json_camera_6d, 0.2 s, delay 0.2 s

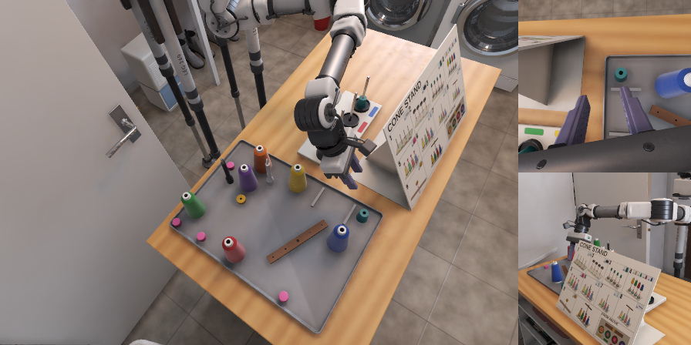R 233 10 736, 55 57 61, -38 82 -42, 39. Base. Camera 820, -11 -50 -86
{"arm": {"position": [0.233, 0.010, 0.736], "rotation": [0.745, -0.002, -0.667, -0.376, 0.825, -0.423], "gripper": 0.039}, "base": [0.000, 0.000, 0.000]}

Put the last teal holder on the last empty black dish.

{"arm": {"position": [0.273, 0.082, 0.767], "rotation": [0.779, -0.095, -0.620, -0.256, 0.854, -0.453], "gripper": 0.039}, "base": [0.000, 0.000, 0.000]}
